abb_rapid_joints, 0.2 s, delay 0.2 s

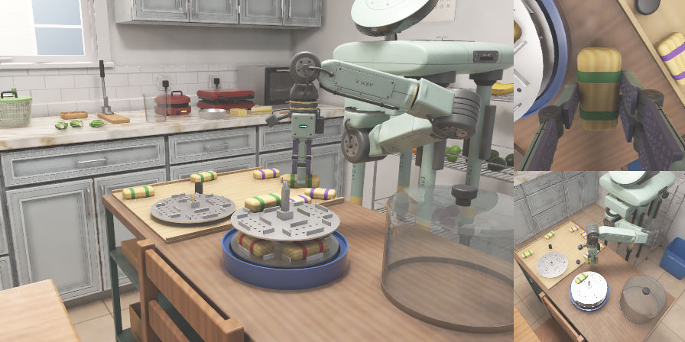R joints -84 109 64 114 61 104 0, 584 142 135, 0 -1 -100, -62 -79 1, 39. Torso joints 586. Base. Camera 1238 951 417, -53 -81 -26, -84 55 0
MoveAbsJ [-84.1,109.1,64.3,113.7,61.0,103.8,0.3], vmax, fine, tool0;
g_MoveTo 39.4;
Set_torso [586.1];
Set_base [0.0,0.0,0.0];

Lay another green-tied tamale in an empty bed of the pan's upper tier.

MoveAbsJ [-86.6,110.4,68.3,100.0,65.1,106.6,0.5], vmax, fine, tool0;
g_MoveTo 34.5;
Set_base [0.1,0.0,0.0];
